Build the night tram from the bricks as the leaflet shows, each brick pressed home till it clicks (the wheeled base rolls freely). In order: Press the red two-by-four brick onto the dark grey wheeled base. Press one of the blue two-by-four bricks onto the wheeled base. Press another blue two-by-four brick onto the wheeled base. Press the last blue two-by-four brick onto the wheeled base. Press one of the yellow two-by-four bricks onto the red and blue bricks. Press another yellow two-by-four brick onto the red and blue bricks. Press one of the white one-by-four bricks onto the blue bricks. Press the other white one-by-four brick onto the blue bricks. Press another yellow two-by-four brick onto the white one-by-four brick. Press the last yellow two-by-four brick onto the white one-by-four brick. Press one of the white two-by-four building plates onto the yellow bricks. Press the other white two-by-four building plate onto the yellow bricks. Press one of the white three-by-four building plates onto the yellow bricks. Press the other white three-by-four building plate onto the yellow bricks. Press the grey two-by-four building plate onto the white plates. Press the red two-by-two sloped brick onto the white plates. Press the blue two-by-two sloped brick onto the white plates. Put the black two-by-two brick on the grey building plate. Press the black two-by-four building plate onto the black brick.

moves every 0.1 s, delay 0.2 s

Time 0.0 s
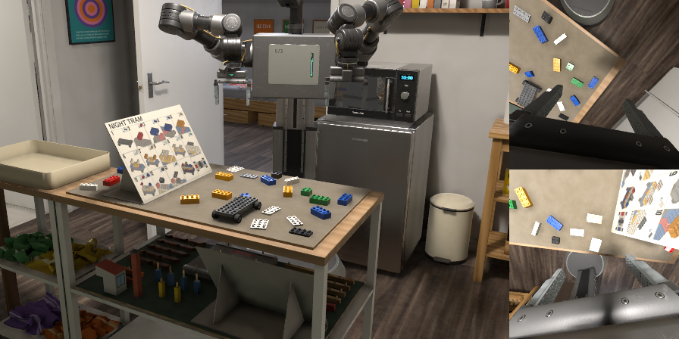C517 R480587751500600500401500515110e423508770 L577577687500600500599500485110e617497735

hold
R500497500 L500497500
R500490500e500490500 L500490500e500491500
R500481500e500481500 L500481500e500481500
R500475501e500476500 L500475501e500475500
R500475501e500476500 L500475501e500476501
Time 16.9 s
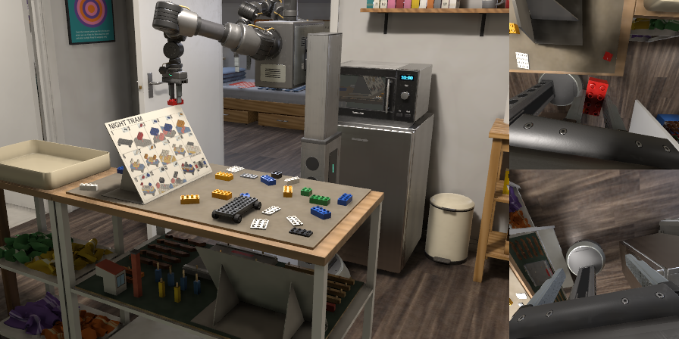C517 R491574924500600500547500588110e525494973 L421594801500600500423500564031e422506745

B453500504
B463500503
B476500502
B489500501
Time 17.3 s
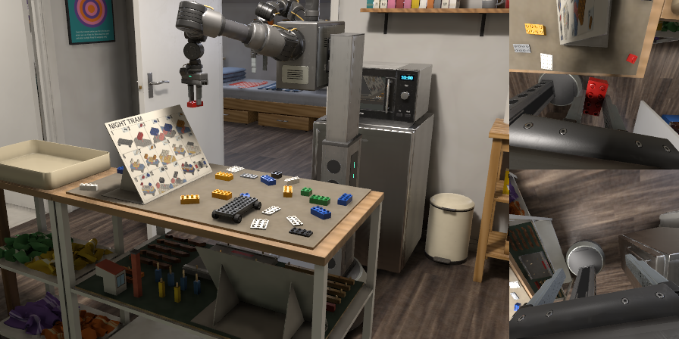C517 R512573912500600500546500589110e548494960 L443594787499600500422499563031e447506731

B498500506
B501500518
B501500534
R500499497 L501500497 B500500548
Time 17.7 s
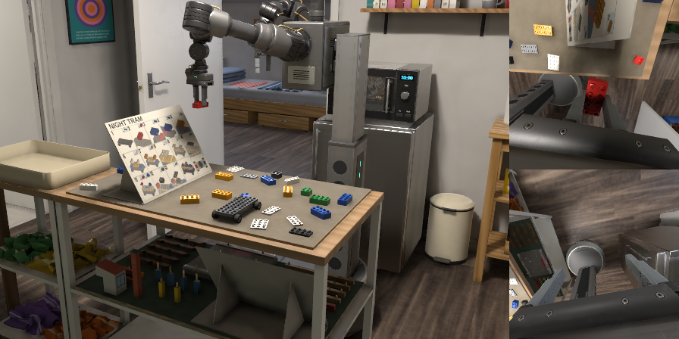C517 R511574910500600500544500590110e547494958 L446594784500600499421500561031e452506726

B500500560
B500500567
R499500499 L500500499 B500500572
B500500572
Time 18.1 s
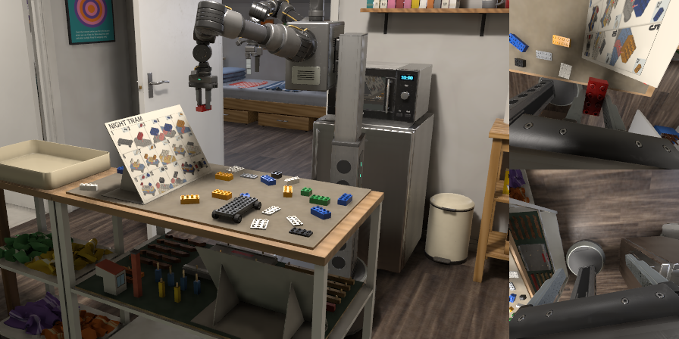C517 R499574898500600500531500595110e530494953 L452594764500600500413500549031e463506712

B500500570
B500500564
B500500555
B500500542
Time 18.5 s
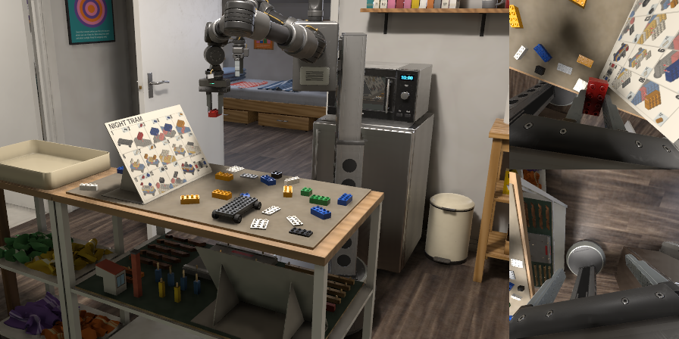C517 R483574880500600500510500600110e502494939 L466594739500600500404500530031e488506690

R500500502 B500500529
R500500503 L499499503 B500500513
R501500504 L499499503
hold
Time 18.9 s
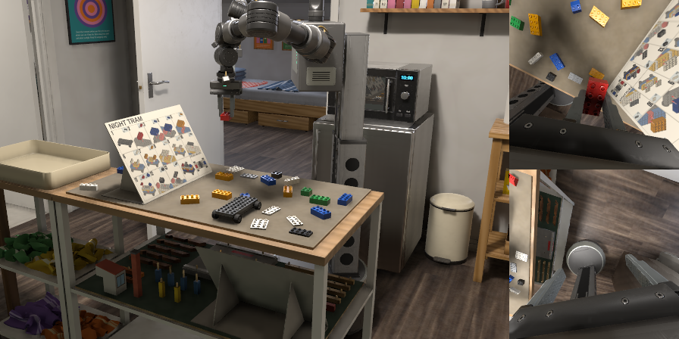C517 R476574868500600500498500600110e486494928 L476594726500600500402500518031e507506678

R500500501 L500500501
hold
hold
hold
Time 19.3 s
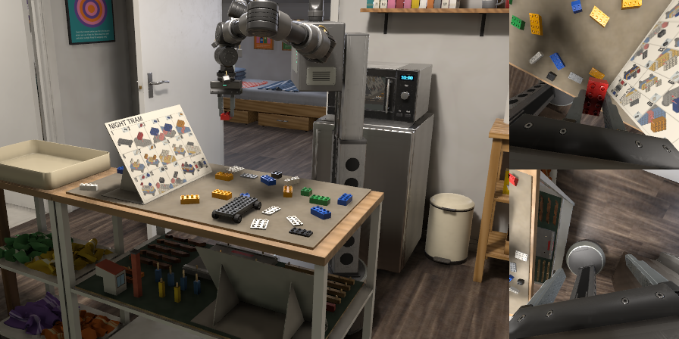C517 R477574869500600500498500600110e486494928 L475594727500600500402500519031e507506679

hold
hold
L500502497500499500500
L500505492501497500500
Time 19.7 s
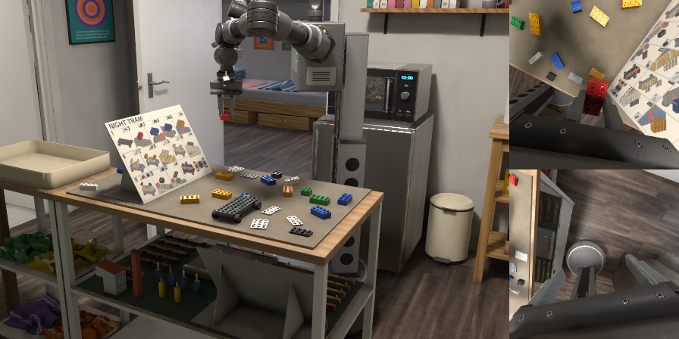C517 R476574869500600500498500600110e486494928 L475594727500600500402500519031e506506679

L500511484501494500500
L501516477502491500500
L501522467502487500500
L501526459502483501500
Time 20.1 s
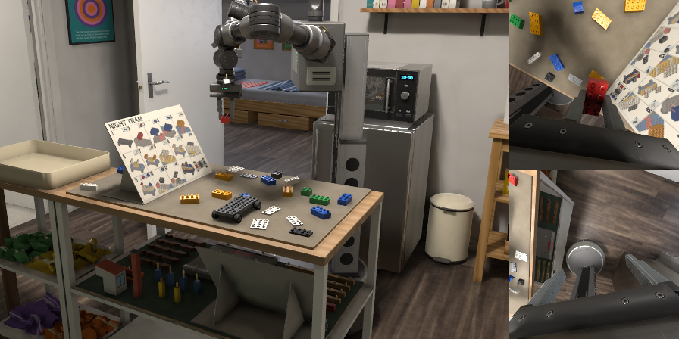C517 R476574869500600500498500600110e486494928 L475597723500600501401500513031e508508677

L502530452502480501500
L503531448502478501500e533523480
L504530445501477501500e532520483
L506529444500477501500e530518486
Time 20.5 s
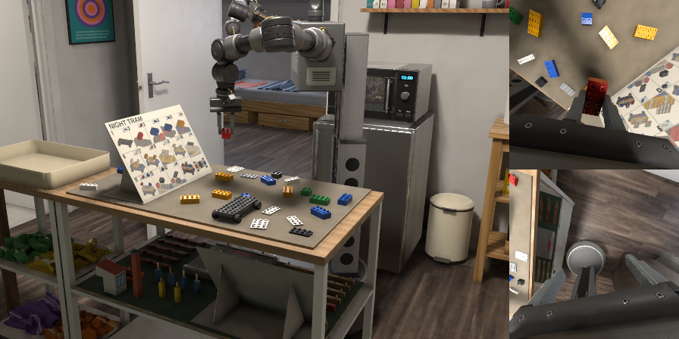C517 R476574869500600500498500600110e486494928 L475608706499600504401500489031e519518668

L508527444499477500500
L509525444499477499500
L511524442498477498500
L511523442498477498500
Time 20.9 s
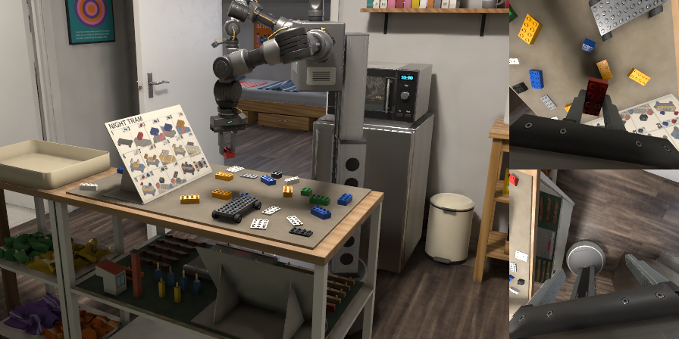C517 R477574869500600500498500600110e486494928 L477620683498600505410500457031e530525662

Re500500499 L512523442498476498500e510515497
L512523444498475499500
L513524447498476499500
L511523454498479500500
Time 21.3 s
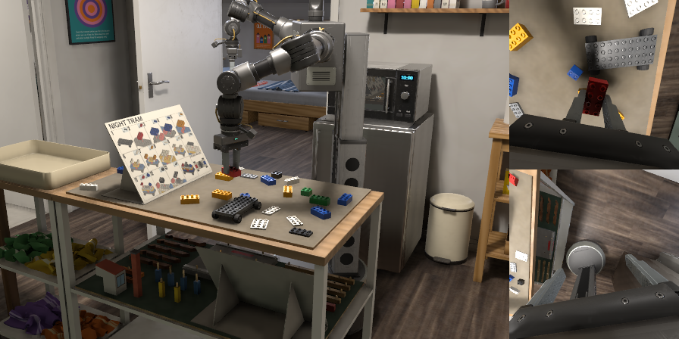C517 R476574869500600500498500600110e486494928 L482629660500600503428502430031e536531660

L509524465498484500500
L506523477498489500500
L502518490
L500512497
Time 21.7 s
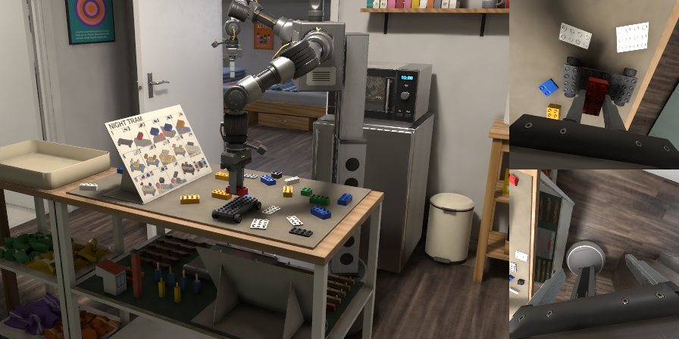C517 R477574869500600500498500600110e486494928 L486639642500600500450501414031e535536660

L499506501
hold
hold
hold
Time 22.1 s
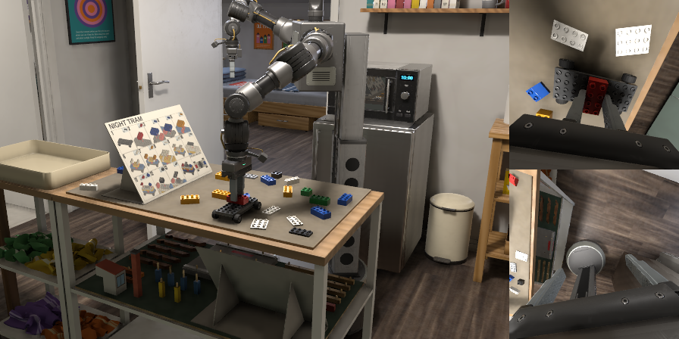C517 R476574869500600500498500600110e486494928 L487644641500600499452500412031e533538661

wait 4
L499502500
L498504500
L498505501
L499504500
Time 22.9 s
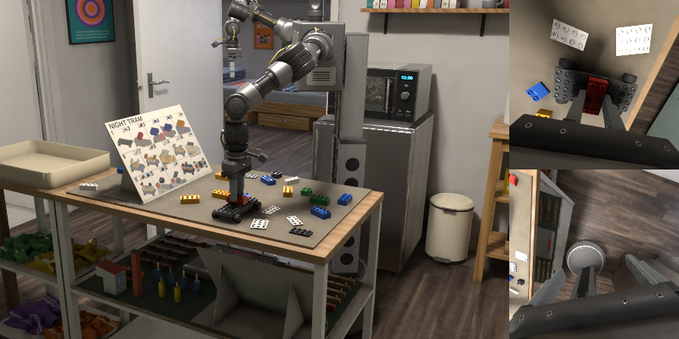C517 R477574869500600500498500600110e486494928 L486644641500600500452500412031e533538661

L501502500
L502502499
hold
L501503499
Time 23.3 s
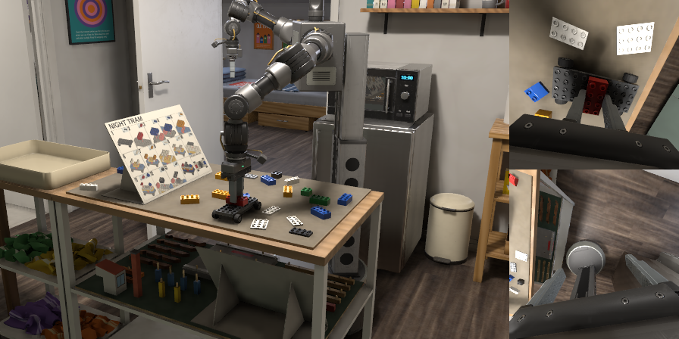C517 R477574869500600500498500600110e486494928 L486645641500600500452500412031e532539662

L500506499
L499509500
L499513500
L499515500
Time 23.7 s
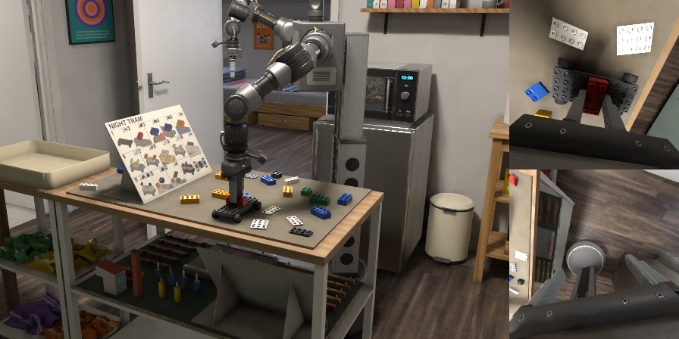C517 R477574869500600500498500600110e486494928 L486645641500600500452500412031e532539662

L499515499501501500500
L500512498
L500506499
L501502500
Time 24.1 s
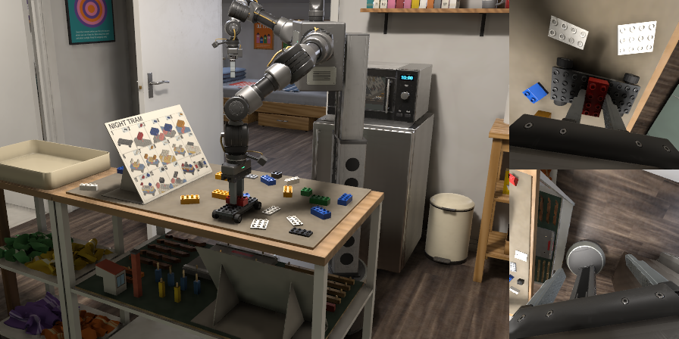C517 R477574869500600500498500600110e486494928 L486646641500600499452499413031e531540662

L500501499
hold
hold
hold
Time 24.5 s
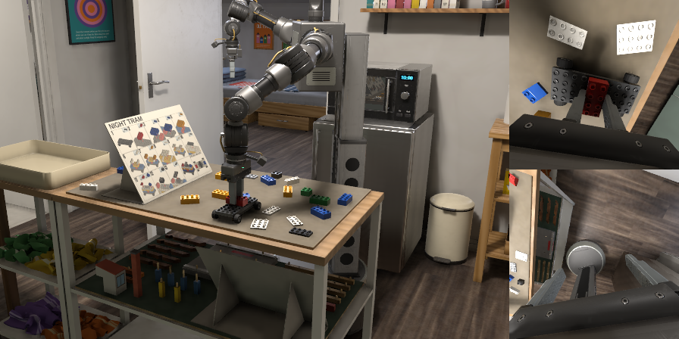C517 R476574869500600500498500600110e486494928 L486646641500600500451500413031e532540662

hold
hold
hold
hold
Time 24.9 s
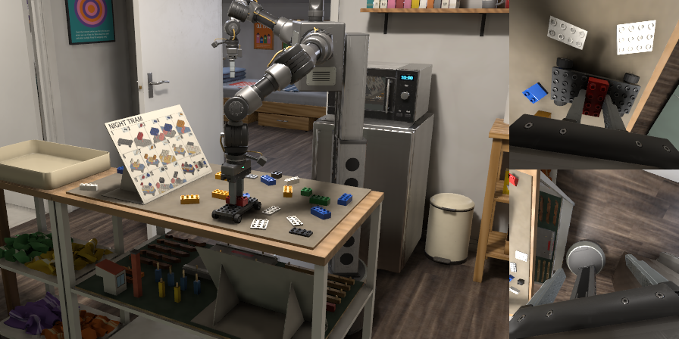C517 R477574869500600500498500600110e486494928 L486646641500600500451500413031e531540662

L500499501
L500497500
hold
L501499499500499500500
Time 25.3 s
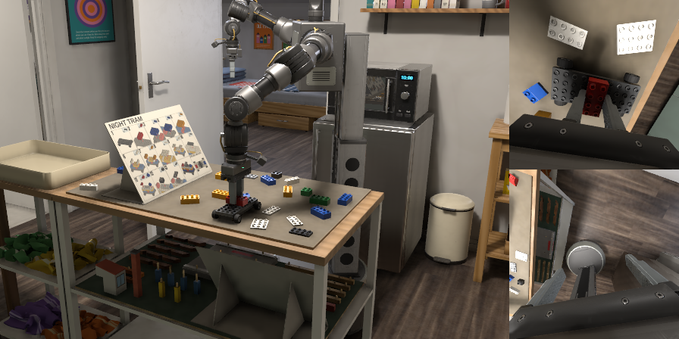C517 R476574869500600500498500600110e486494928 L486646641500600500451500413031e531540662

L500501500
L500503500
L501502500
L503501499
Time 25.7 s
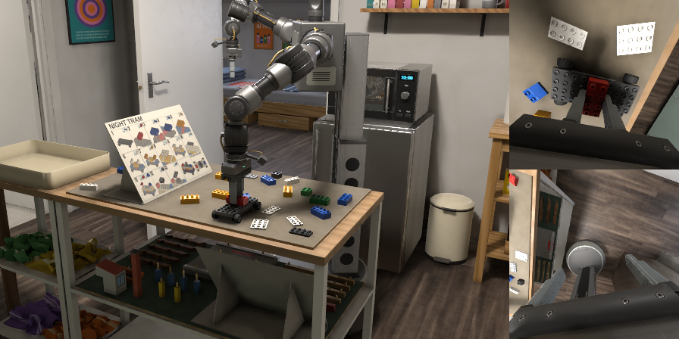C517 R477574869500600500498500600110e486494928 L486646641500600500452500412031e532539662

L502501499
L500501500
L500504501
L499507501
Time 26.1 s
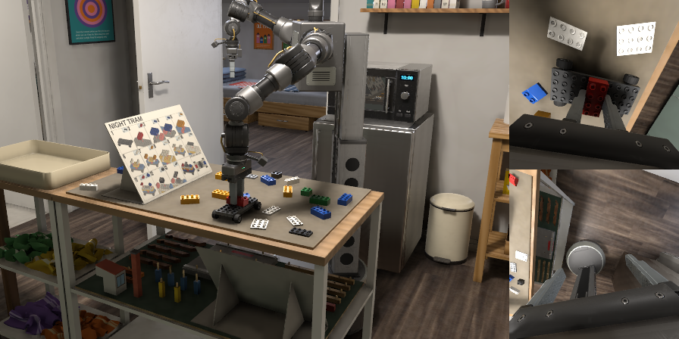C517 R476574869500600500498500600110e486494928 L486646640500600500452500412031e532540662

L499510501
L499512500
L499513499
L498510499
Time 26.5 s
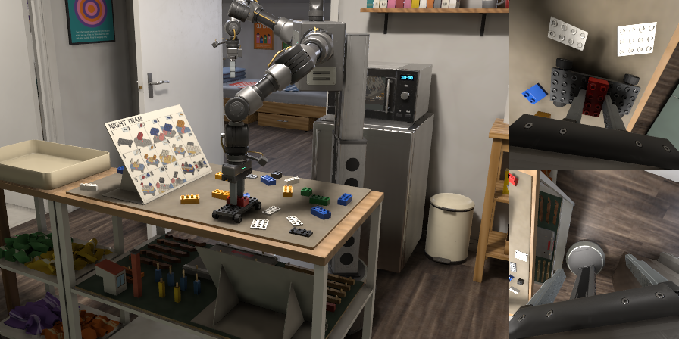C517 R477574870500600500498500600110e486494928 L487647641500600500452500412031e531540662

L499505499
L499501500
L499500500
hold
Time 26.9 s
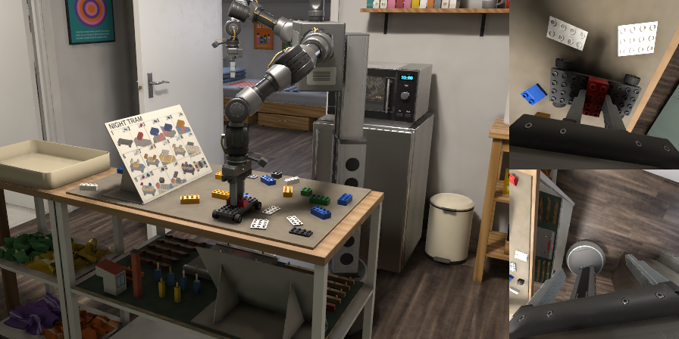C517 R477574869500600500498500600110e486494928 L486647641500600500452500412031e531540662

hold
hold
hold
hold
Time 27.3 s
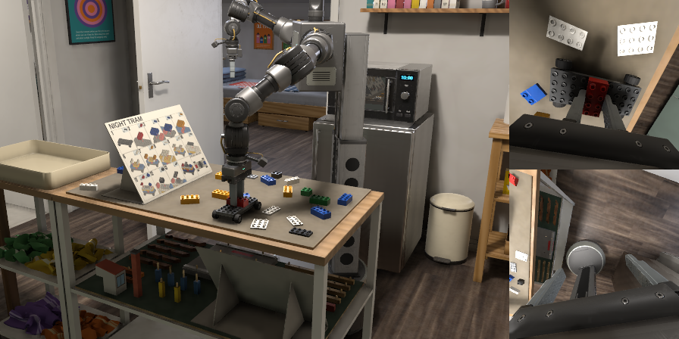C517 R477574869500600500498500600110e486494928 L486647641500600500452500412031e532540662

hold
hold
L500500500500500500510
L500500500500500500509
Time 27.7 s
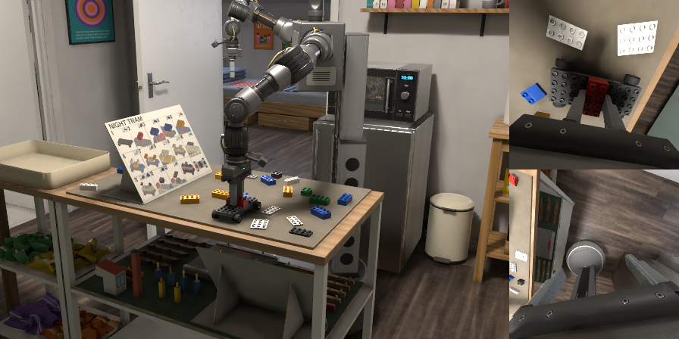C517 R477574869500600500498500600110e486494928 L486647641500600500452500412031e531540662

hold
hold
L500498500
L500493500
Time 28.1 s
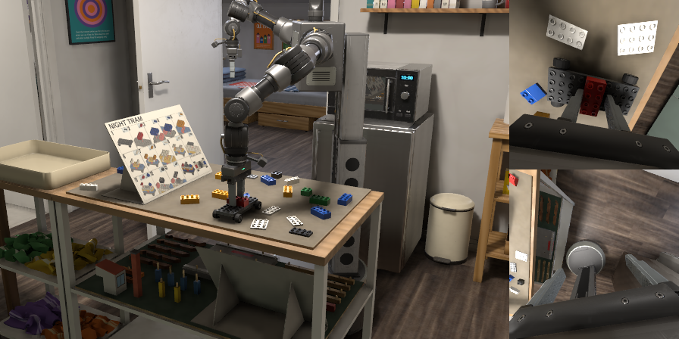C517 R476574869500600500498500600110e486494928 L486647641500600500452500412040e531540662

L500484500
L502474500500501500500
L507471500500502500507
L515474500500503500500
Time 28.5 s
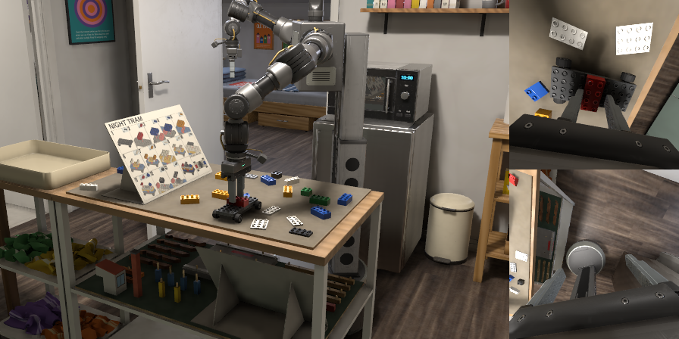C517 R476574869500600500498500600110e486494928 L486641640500600500451500413040e534538661

L525482499500505500500
L536491498500507500500
L548497497501510499500
L558500497501512499500
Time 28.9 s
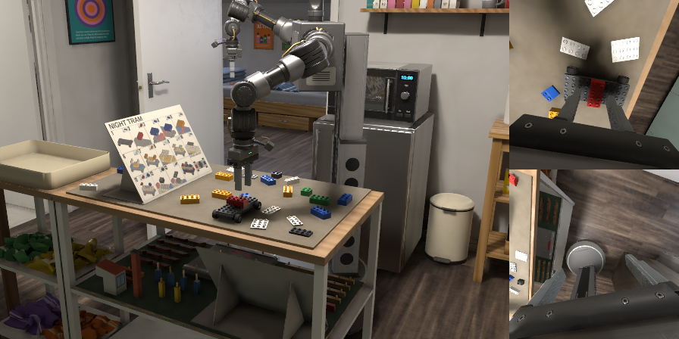C517 R476574869500600500498500600110e486494928 L493634640499600500447499415047e542535659

L565500497500514500500
L569500497500515500500
L569502497500515500500e563503508
L567506497500514500500e558501511
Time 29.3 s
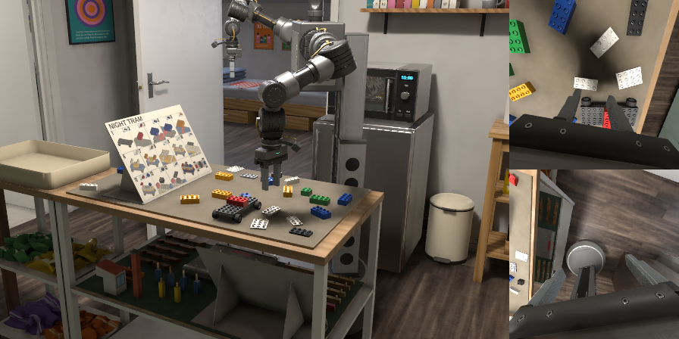C517 R476574869500600500498500600110e486494928 L517634638500600500433500426047e564535657

L559512497500513500500e546502511
L551519497500511500500
L538524498500508500500
L528526499500506500500
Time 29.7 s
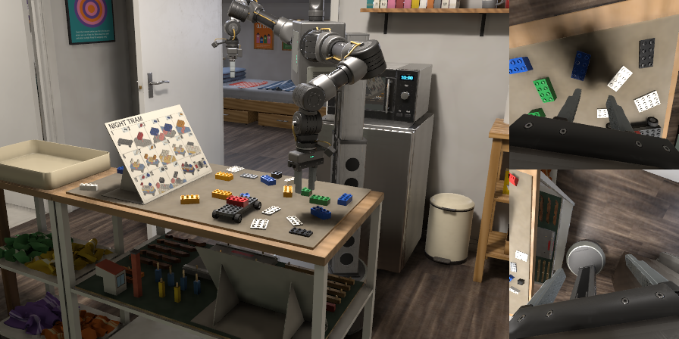C517 R477574869500600500498500600110e486494928 L542637637500600500420500440047e587536660

L517523499
L508516499
L502509500
hold
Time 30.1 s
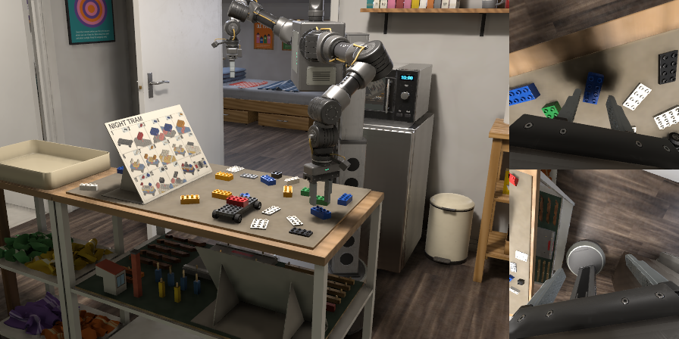C517 R477574869500600500498500600110e486494928 L553647636500600500416500446047e592537662

hold
hold
hold
hold
L500502500
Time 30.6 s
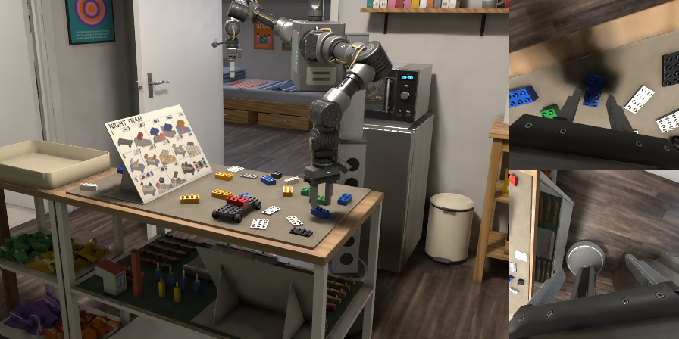C517 R477574869500600500498500600110e486494928 L553648636500600500416500446047e592537661

L501506501
L501510501
L500513501500499500500e495507499
L500512500e495506499
L499509500e496506499
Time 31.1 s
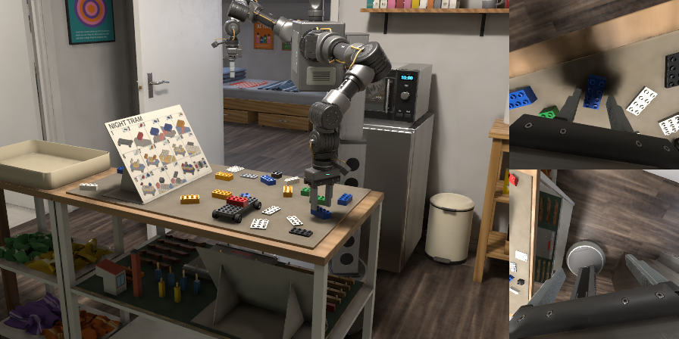C517 R476574869500600500498500600110e486494928 L553650636500600500416500446047e591538661

L500504500
L500501500
hold
L501500500500500500474
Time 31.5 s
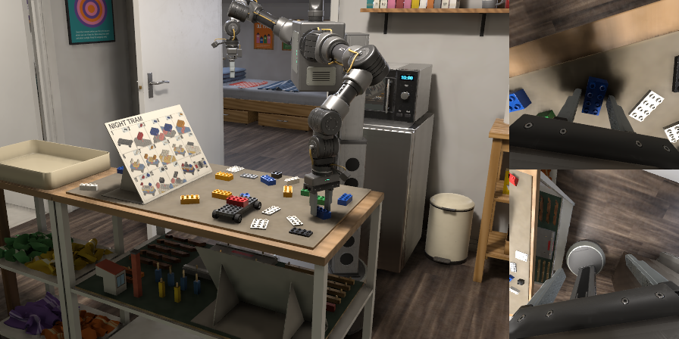C517 R476574869500600500498500600110e486494928 L553654636500600500416500445047e589540661

hold
hold
hold
hold
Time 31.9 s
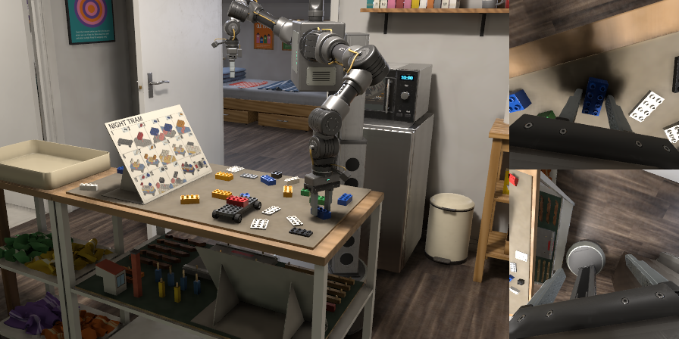C517 R476574869500600500498500600110e486494928 L553654636500600500416500445031e589540661

hold
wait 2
L499495501500499500500
L496488500500498500500
L490476500500493500500
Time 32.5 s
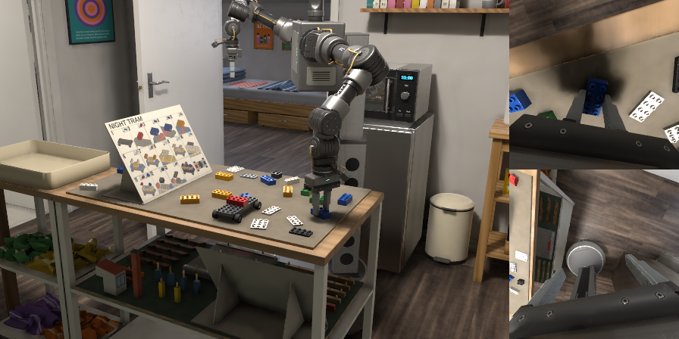C517 R476574869500600500498500600110e486494928 L553654636500600500416500445031e590540661

L482467499500486500500
L472465498500478499500
L462470498500471499500
L450481497501463500500
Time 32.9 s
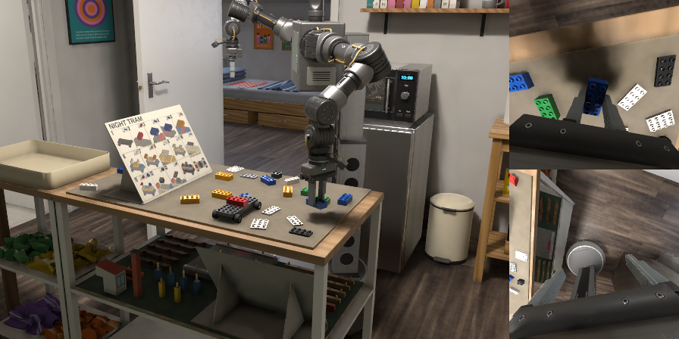C517 R477574869500600500498500600110e486494928 L548644636499600500425499434031e591538661

L442490495500456500500e454503490
L438496495500453500500
L437498495500452500500
L438499495500451500500
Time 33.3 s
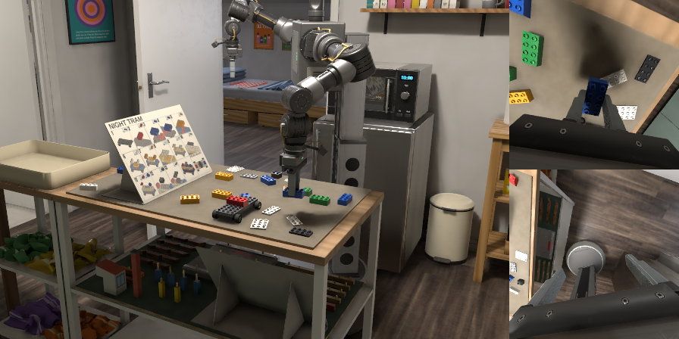C517 R477574869500600500498500600110e486494928 L528637635500600500469500405031e579538658

L438499496500451500500
L438500496500452500500e435500507
L440500496500453500500e438505511
L447500497499458500500e446508514
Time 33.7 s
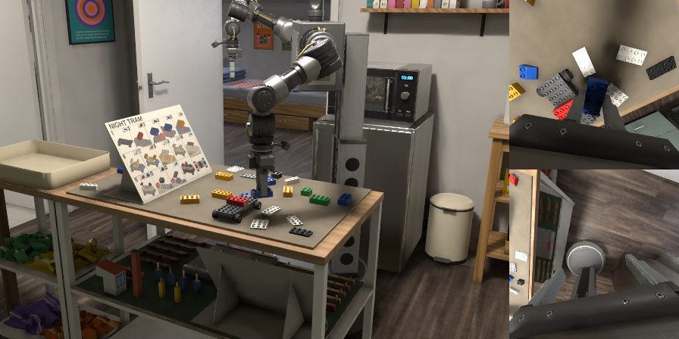C517 R476574869500600500498500600110e486494928 L503637633500600500536500407031e553535657

L455499497499464500500
L467502498500473500500
L475502498500480501500
L486503499499489501500
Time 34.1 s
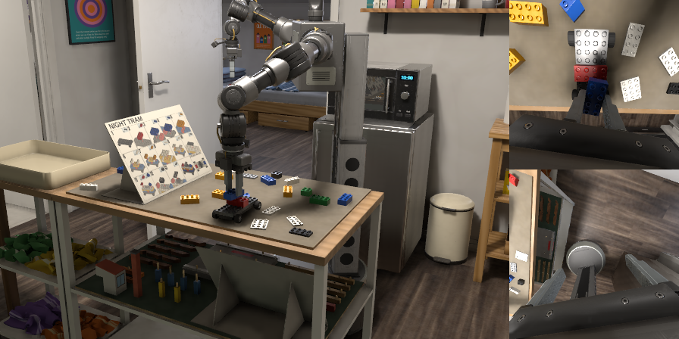C517 R476574869500600500498500600110e486494928 L482637632501600500580500440031e529538662

L494505499499495500500
L499505499
L500503500
hold
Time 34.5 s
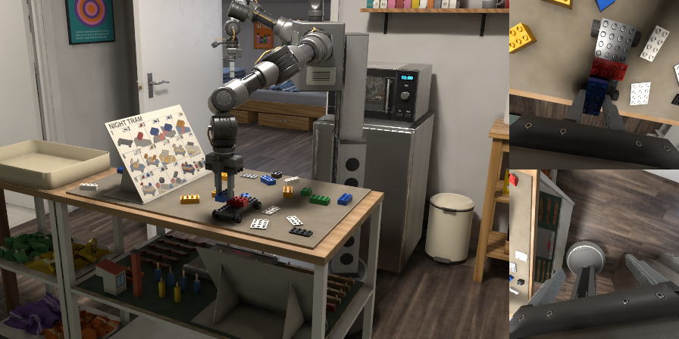C517 R476574869500600500498500600110e486494928 L477639632500600500588500452031e521541666

hold
L500500500
hold
hold
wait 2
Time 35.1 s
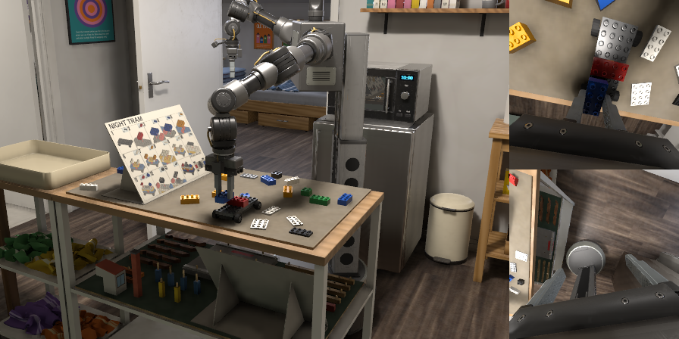C517 R476574869500600500498500600110e486494928 L477639632500600500587500451031e520542667

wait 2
L501505500500499501500
L501511500
L501514500
L500512501
L500509502
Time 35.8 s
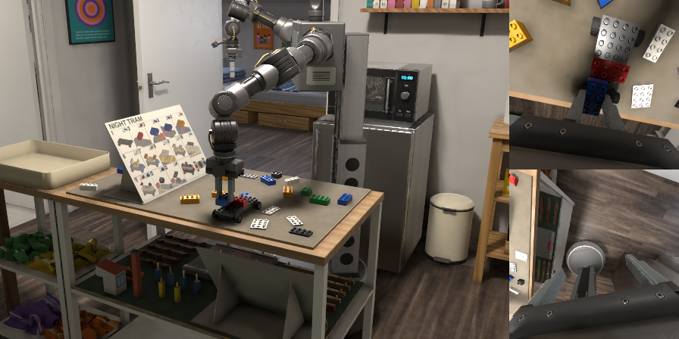C517 R477574869500600500498500600110e486494928 L477642632500600500588500452031e521543667

L500506501
L502503500
L503502499
hold
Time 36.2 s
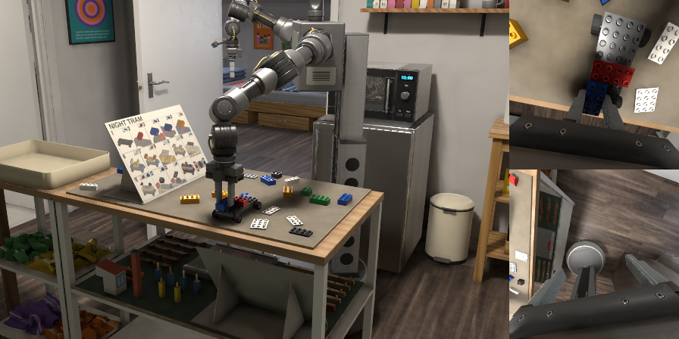C517 R477574869500600500498500600110e486494928 L477645632500600500588500452031e520545667

L500502499
L500505500
L500508500
L500511500
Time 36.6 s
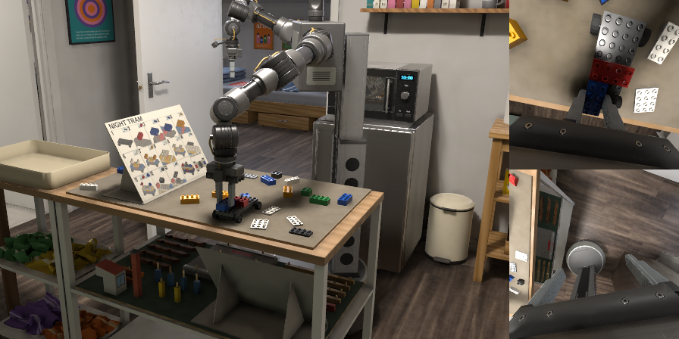C517 R477574869500600500498500600110e486494928 L478645632499600500588501452031e520545667

L500514500
hold
L499512499
L499505499
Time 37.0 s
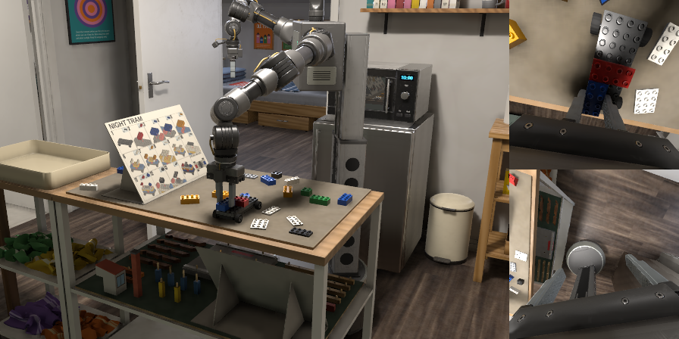C517 R477574870500600500498500600110e486494928 L478646633499600499588501452031e519546668

L500500500
L500499500
hold
hold
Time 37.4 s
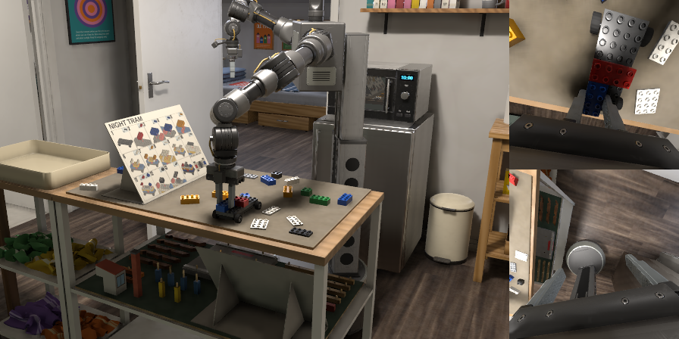C517 R477574869500600500498500600110e486494928 L477647632499600500588500452031e520546667

hold
hold
hold
L500500500500500499510
L500499500500500500509
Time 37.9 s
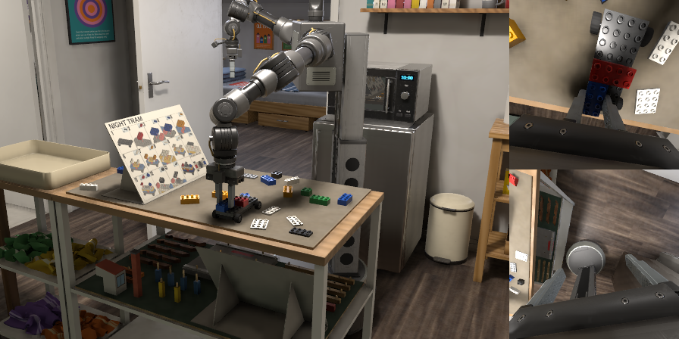C517 R476574869500600500498500600110e486494928 L477647632499600500588500452031e520546668

hold
hold
L500498500
L500494500
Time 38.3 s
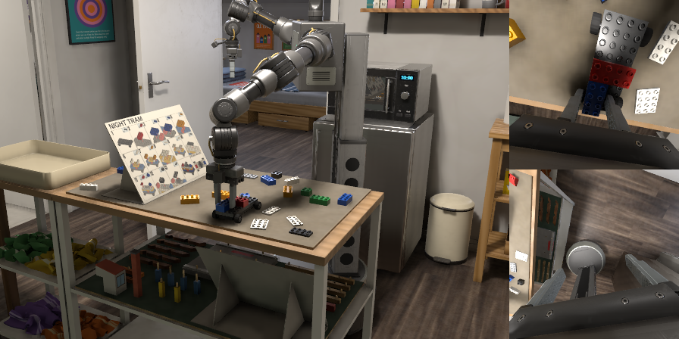C517 R476574869500600500498500600110e486494928 L477646632500600500588500452040e520546668

L501487501
L502480501
L507479503
L514484505
